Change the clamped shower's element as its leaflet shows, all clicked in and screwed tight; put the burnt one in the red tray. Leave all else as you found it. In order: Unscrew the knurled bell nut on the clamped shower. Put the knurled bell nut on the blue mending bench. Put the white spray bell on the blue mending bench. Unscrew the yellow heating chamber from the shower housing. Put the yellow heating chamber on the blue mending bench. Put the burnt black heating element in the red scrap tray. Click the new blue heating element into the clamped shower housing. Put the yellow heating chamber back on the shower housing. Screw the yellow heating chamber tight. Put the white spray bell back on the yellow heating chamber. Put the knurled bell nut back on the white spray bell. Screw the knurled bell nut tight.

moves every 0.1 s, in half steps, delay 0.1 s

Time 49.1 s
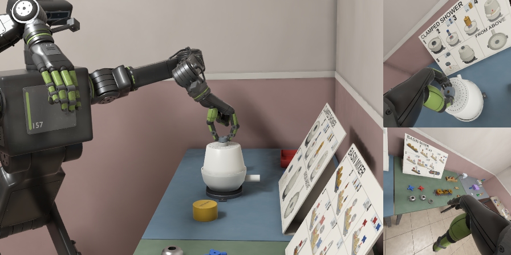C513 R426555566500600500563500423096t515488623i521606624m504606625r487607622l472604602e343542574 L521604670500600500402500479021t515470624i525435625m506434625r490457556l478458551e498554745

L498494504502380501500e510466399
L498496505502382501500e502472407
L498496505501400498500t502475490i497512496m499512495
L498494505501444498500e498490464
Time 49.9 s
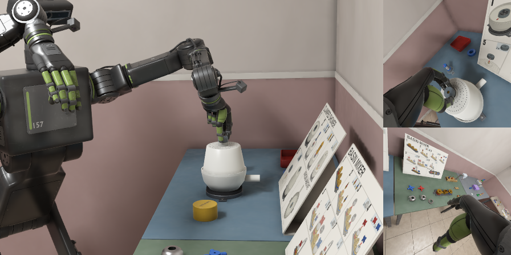C513 R426555566500600500563500423096t515488623i521606624m504606625r487607622l472604602e343542574 L521604670501600500467500406021t516471624i524435625m506435625r490457556l478458551e500544719

Lt500497500i500501500m500501500
Lt500502500i500498500m500498500
L496496505t499503500i500496500m500496500
Lt499502499i500496500m500495500
Li500498500m500498500
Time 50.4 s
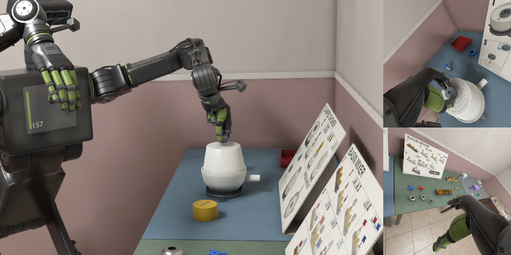C513 R426555566500600500563500423096t515488623i521606624m504606625r487607622l472604602e343542574 L521603671501600500467500406029t516476624i524432625m506432625r490457556l478458551e500544719

L500500500499518502500t499504500i500497500m500497500r500502502l500501502
L501500498499564502500i500497500r500501503l500501503
L499498497500602500500r500502507l501502506e497502562
L497498501500616500500t500501500l500501504
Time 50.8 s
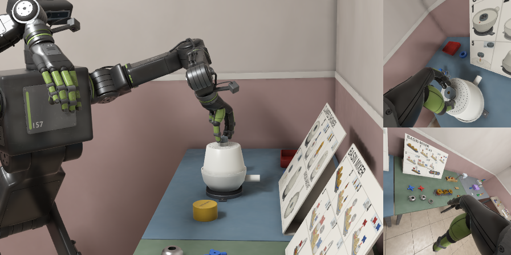C513 R426555566500600500563500423096t515488623i521606624m504606625r487607622l472604602e343542574 L521603670499600500439500420036t515479624i524428625m506428625r490459558l478459553e500545723

L497498503500616500500l500500502
L497498503500616500500i500499500r500500502l500500502
L496498500499616502500m501499500r500500502
L497498501497612501500r500500502
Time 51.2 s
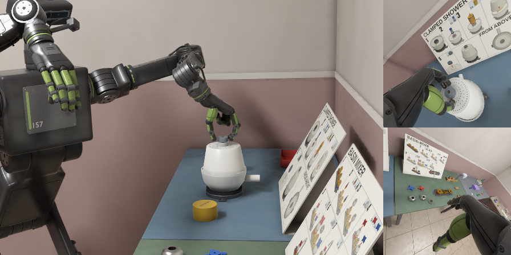C513 R426555566500600500563500423096t515488623i521606624m504606625r487607622l472604602e343542574 L521604670499600501400499495037t515480624i524427625m506428625r490460564l478460557e498551743

L497498503498608499500r500500502l500500501
L497496501498602499500
L500496500499596502500l501501502
L500498500499594502500l501501501
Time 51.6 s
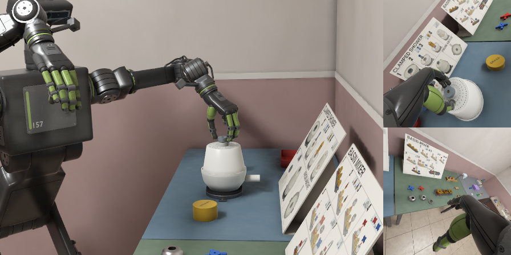C513 R426555566500600500563500423096t515488623i521606624m504606625r487607622l472604602e343542574 L521603670500600501426499568038t515480624i524427625m507427625r490460566l478460559e491564761

L500498500497590501500
L500498500497590501500
L500496500499592502500
L498496499500594500500
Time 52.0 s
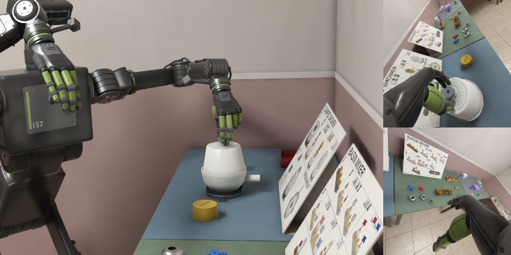C513 R426555566500600500563500423096t515488623i521606624m504606625r487607622l472604602e343542574 L521604670500600501485499599038t515480624i524427625m507427625r490460566l479461559e490566763

L498498499500600500500
L498498499500610500500
L498498499499614502500
L498498499499618502500
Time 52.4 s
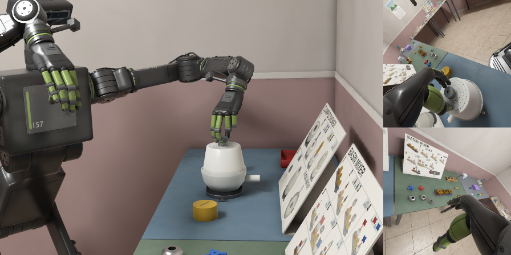C513 R426555566500600500563500423096t515488623i521606624m504606625r487607622l472604602e343542574 L522604670500600501559499581038t515480624i524427625m507427625r490460566l479461559e496560751

L498498499500618500500
L496498498500618500500e516476389
L497498501502612501500t500496500i499502500m500502500
L497496501503598499500t501482496i499509498m499509497r500500498l500500498e502480418
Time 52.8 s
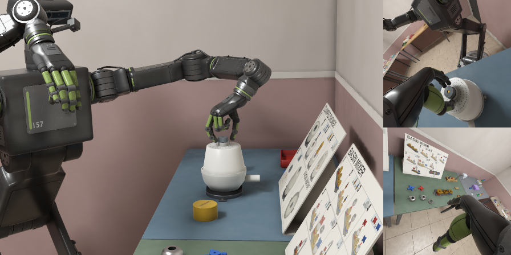C513 R426555566500600500563500423096t515488623i521606624m504606625r487607622l472604602e343542574 L522604670499600499600501507038t515480624i524427625m507427625r490460566l479461559e502556729

L497498501503586499500t500495500i500502500m499503500r499500500l500500499e490458434
L498496504501560498500t501486497i499507499m500508498r500500498l500500499
L498494504501526498500t502472489i498515496m500513495r500500497l500499498e496482481
Lt504461481i498522493m499520491
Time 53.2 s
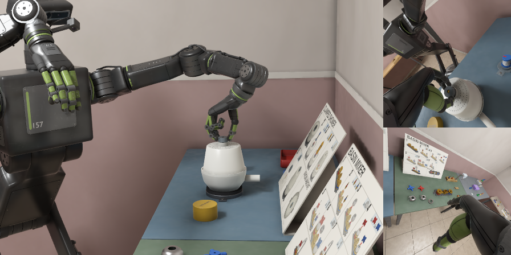C513 R426555566500600500563500423096t515488623i521606624m504606625r487607622l472604602e343542574 L522604670499600499590500456023t516471623i523432625m506433624r490460564l479461558e501550716

Lt503467485i498517494m499515493r500500497l501499498
L497496503501464498500t503466484i497519494m500519493r500500497l501499498
L497496503501418498500t504463482i497520493m500519492l500499498e502506545
L497496503498390499500t505464483r500500497l500500498
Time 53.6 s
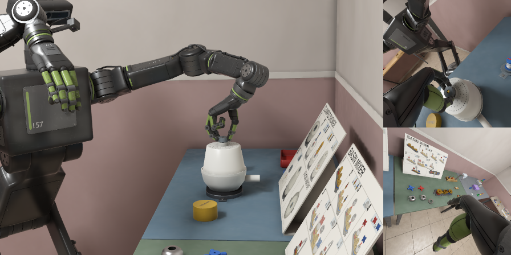C513 R426555566500600500563500423096t515488623i521606624m504606625r487607622l472604602e343542574 L522604670500600500596500473021t515469623i523434625m506434624r490460560l479459555e501549716

L497496503498382499500t505467485i498517494m500517493l500500498
L496496500500382500500t504471487i498515495m501515494r500499498l500499498e490534607
L496496500500384500500t504474490i498513496m501513495r500499498l500499498
L496496500498384499500t504477492i498511497m500512496
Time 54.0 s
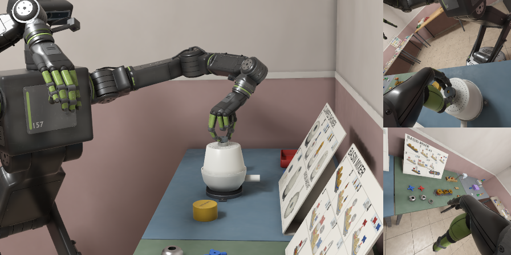C513 R426555566500600500563500423096t515488623i521606624m504606625r487607622l472604602e343542574 L522604670500600501583500555021t514470623i524434625m506434624r490459558l478459552e500553736

L496496500499386497500t503479493i498510497m500511496r499499499l500500499
L496496500499392497500t503480493m500510496
L496496500498398499500t503481494i498509498r500498499
L496496500498404499500m499509497
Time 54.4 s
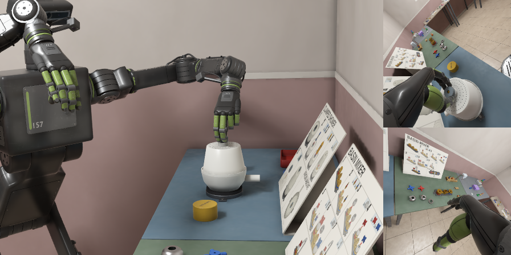C513 R426555566500600500563500423096t515488623i521606624m504606625r487607622l472604602e343542574 L521603671500600501515499599022t515471623i524434625m506434625r490459556l478458551e493562757

L496496500499408497500
L496496500501408498500
L496496500500408500500m500510496
L497496501500406500500
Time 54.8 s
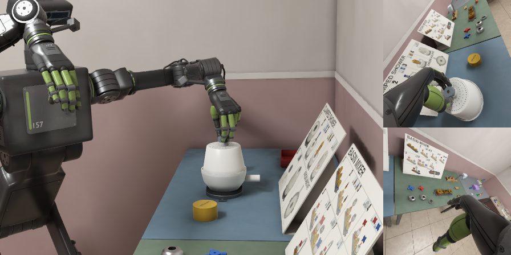C513 R426555566500600500563500423096t515488623i521606624m504606625r487607622l472604602e343542574 L521603671500600500449499586022t515470624i524434625m506434625r490457556l478458551e489567764

L497496501500406500500e517470466
L498496499501400498500
L498496499501394498500
L498496499500388500500
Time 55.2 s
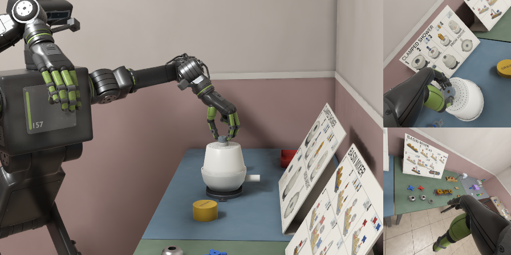C513 R426555566500600500563500423096t515488623i521606624m504606625r487607622l472604602e343542574 L521603670500600500405500531022t516470624i524434625m506434625r490457556l478458551e493561757

L501496498500384500500e529442395
L501496498500382500500
L500496500501380498500e514462390
L500498500503380499500e503462399
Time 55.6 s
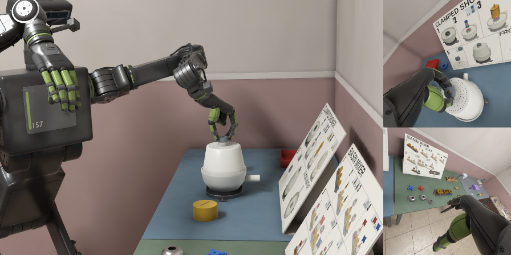C513 R426555566500600500563500423096t515488623i521606624m504606625r487607622l472604602e343542574 L521603670500600499414499448022t515471624i524434625m506435625r490457556l478458551e499550736

L500496500500384500500e497468413
L500496500500422500500
L500496500500466500500
hold
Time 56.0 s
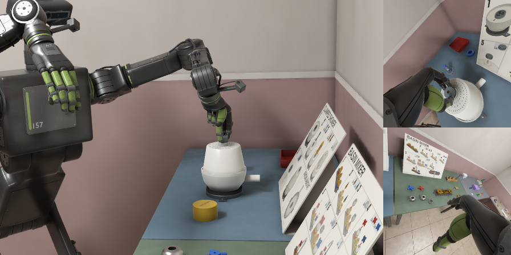C513 R426555566500600500563500423096t515488623i521606624m504606625r487607622l472604602e343542574 L521603670501600501466501406022t514471624i524435625m506434625r490457556l478458551e500545719

Lt505481494m500509497
Lt504484495i499507498m500507497
Lt501493498i499503499m500503499
Lt499501500i500499500m500499500
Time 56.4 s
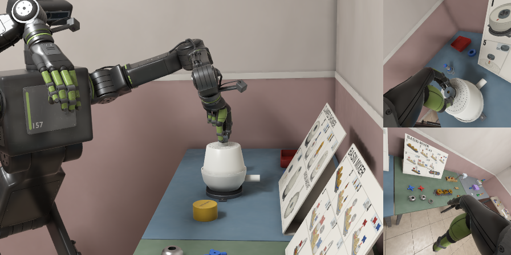C513 R426555566500600500563500423096t515488623i521606624m504606625r487607622l472604602e343542574 L521603670501600501467501406023t514472624i524434625m506434625r490457556l478458551e500545718

Lt500503500i500497500m500497500
Lt500503500i500497500m500497500
hold
L497498501499504502500t500504500i500497500m500497500
L497500503499540502500t501504500i500497500r500501502l500500503
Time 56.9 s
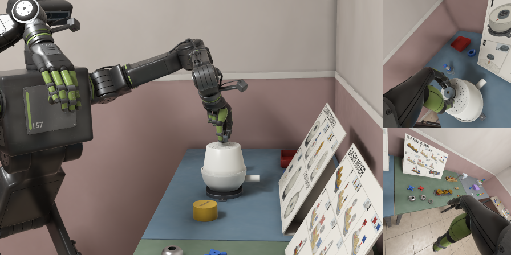C513 R426555566500600500563500423096t515488623i521606624m504606625r487607622l472604602e343542574 L521603670500600500467500406030t514475624i524431625m506430625r490457556l478458551e500545718

L497500503500586500500m500498500r500502506l500501504e498498554
L496498505500610500500r500501505l501502506
L496496505500616500500i500499500l501501503
L497498503499618502500r500502503l500500502e488538606
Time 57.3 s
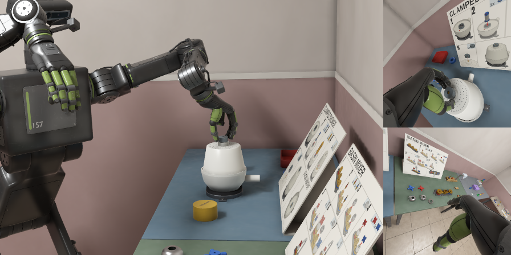C513 R426555566500600500563500423096t515488623i521606624m504606625r487607622l472604602e343542574 L521603670500600500417500444036t515478624i524428625m506428625r490459561l478460556e499545729

L497498501499618502500r500502503l500500502
L497498501500614500500t500501501r500501503
L497498503498610499500
L497498503498604499500m501499500r500499501
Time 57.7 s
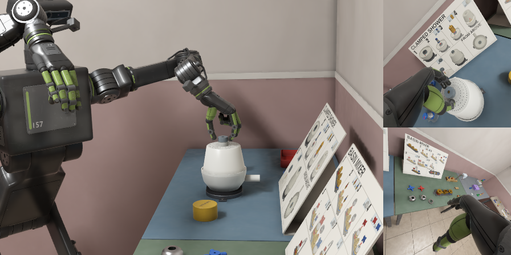C513 R426555566500600500563500423096t515488623i521606624m504606625r487607622l472604602e343542574 L521603670499600501404499527037t515479624i524427625m506428625r490461565l478460558e495556751

L499498502498598499500r500499501l500501501
L500498500499594502500
L500498500499592502500
L500498500499590502500l501500500
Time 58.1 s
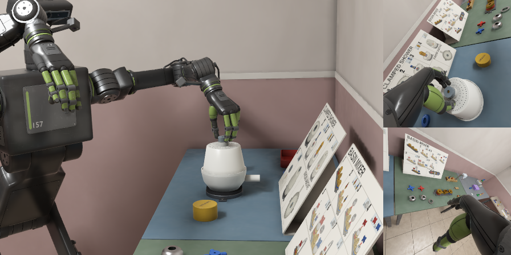C513 R426555566500600500563500423096t515488623i521606624m504606625r487607622l472604602e343542574 L521603670500600501446499584038t515479625i524427625m507427625r490460566l478461559e490566763

L500498500499590502500
L498496499499594502500
L498496499498596499500
L498498499498602499500
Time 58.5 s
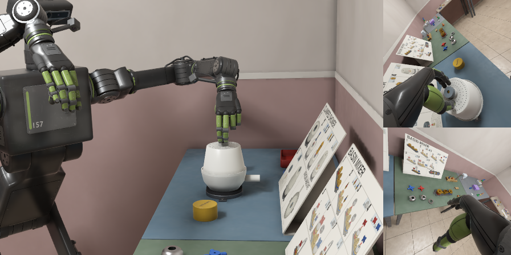C513 R426555566500600500563500423096t515488623i521606624m504606625r487607622l472604602e343542574 L521603670500600501512499599038t515479625i524427625m507427625r490460566l479461559e492564760

L498498499500610500500
L498496499500614500500e533462401
L498498499500618500500
L498496499500618500500
